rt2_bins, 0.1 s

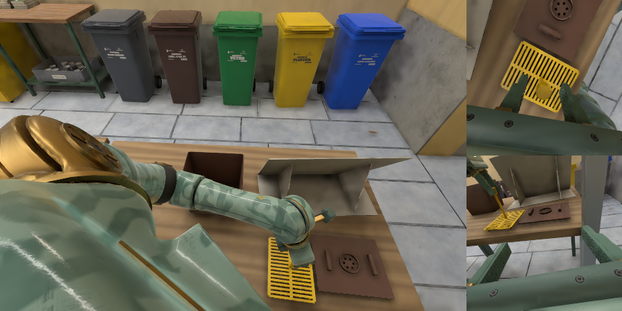R 305 -257 91, 60 79 -15, 80 -60 2, 110. L 354 107 141, 27 -17 -95, -56 -83 0, 50. Base. Head 48 47. Camera 77 59 739, 46 51 -73, 75 -66 0

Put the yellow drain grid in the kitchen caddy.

0 128 128 128 128 128 128 0 128 128 125 128 128 128 139 128 128 128 128 128
